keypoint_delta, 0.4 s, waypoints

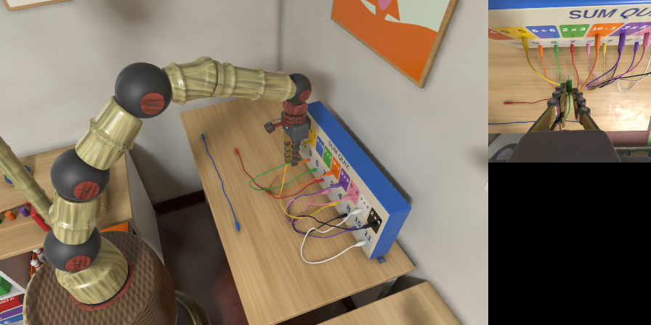R 118 793 761, 2 100 1, 33 0 -94, 11. Camera 989, -4 72 69, 100 6 0

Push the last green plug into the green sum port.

R562528509507501490500501510
